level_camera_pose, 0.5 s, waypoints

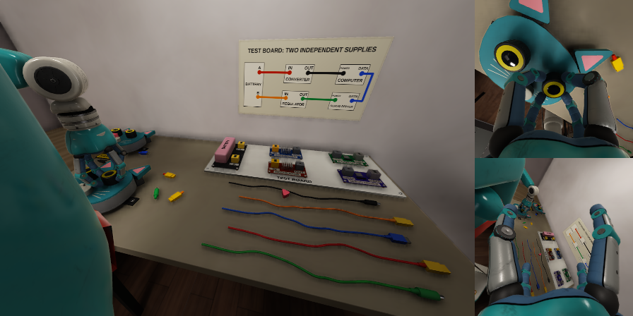R 230 -144 -21, -68 18 71, 74 11 67, 126, tips 0 -73 123, 72 0 123, 0 72 123, -72 0 123. L -315 242 316, 0 100 -1, 25 1 97, 40, tips 0 25 122, 25 0 123, 0 -29 124, -26 0 123. Base. Head 46 31. Camera 309, 0 52 85, 100 0 0
R557464245432518571574511567126t500500500i500500500m500500500r500500500 L421560329500600499525501597040t500500500i500500500m500500500r500500500 B500500500 E500500

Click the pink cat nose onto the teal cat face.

R558464245 L425553330500600499523501597033t500499501i497500499m500506499r504500500 E501500
